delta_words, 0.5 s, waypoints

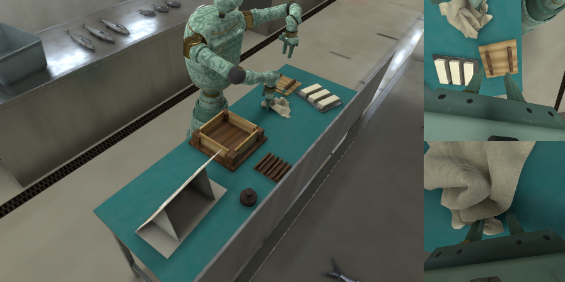R 353 1147 1448, 1 100 0, -16 0 -99, 45. L 463 894 1635, 0 100 0, -42 0 91, 45. Base. Camera 1162, 0 71 70, 100 0 0

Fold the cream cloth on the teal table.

R down 3 tipaway 0 close 29 L right 1 B500500500
